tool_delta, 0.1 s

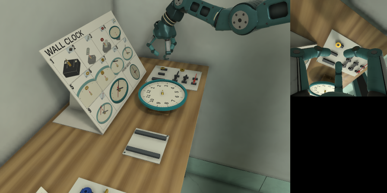R 76 422 893, -1 100 0, 95 1 -32, 34, tips 0 -29 137, 19 11 137, -21 12 136. Base. Camera 1354, -1 58 81, 100 2 0

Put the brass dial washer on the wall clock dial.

R501500503499500501494t500505500i500499500m503499500 B500500500
